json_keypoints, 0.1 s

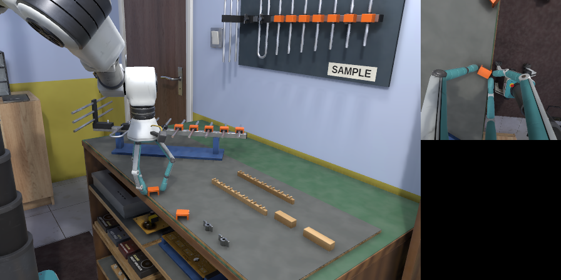R 331 -344 26, 0 0 -100, -91 42 0, 30, tips 0 -42 200, 10 6 200, -10 5 200. Base. Camera -57 -1120 453, 58 75 -32, 79 -61 2
{"arm": {"points": [331.1, -344.5, 146.1, 353.9, -354.9, 26.1, 308.2, -333.5, 26.1], "thumb": [0.0, -42.3, 199.9], "index": [10.0, 5.6, 199.9], "middle": [-9.7, 5.3, 199.8]}, "base": [0.0, 0.0, 0.000]}

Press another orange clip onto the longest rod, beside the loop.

{"arm": {"points": [331.2, -344.6, 146.3, 348.5, -352.6, 26.3, 313.9, -336.3, 26.3], "thumb": [0.0, -26.3, 199.9], "index": [3.0, 1.6, 197.9], "middle": [-2.7, 1.3, 197.8]}}
